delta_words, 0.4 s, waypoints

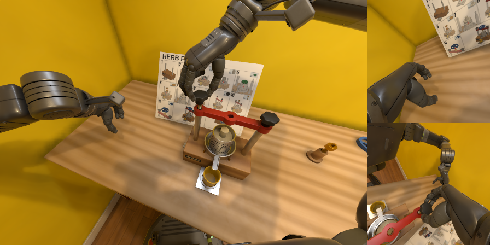R 44 202 274, 0 100 0, -97 0 -24, 29, tips 15 24 124, 24 68 125, 6 68 126, -10 43 55, -22 42 50. L -233 345 296, 0 100 0, 8 0 -100, 52, tips 15 -13 125, 24 -80 126, 7 -80 125, -10 -40 66, -22 -40 60. Base. Head -5 45. Camera 488, 0 76 65, 100 -1 0

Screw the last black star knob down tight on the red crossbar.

R right 1 down 9 away 1 close 15t501520495i499490497m500489496r500500500l501499500 L right 0t500500500i500500500m500500500r500500500l500500499 B500500500 E499500
